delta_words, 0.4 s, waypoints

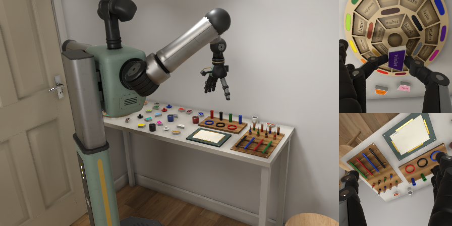R 211 527 1523, 0 100 0, -48 0 88, 126, tips 0 -75 145, 23 74 147, 0 74 147, -23 74 147. L -390 716 2054, 3 100 -3, -68 4 73, 25, tips 0 23 144, 23 -83 143, 0 -19 146, -23 -82 143. Base. Camera 797, -2 38 93, 100 6 0

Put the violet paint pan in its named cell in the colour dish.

R up 1 L left 74 down 27 away 38 ccw 13 close 14t500495499i500500500m500508497r500500500 B500500500
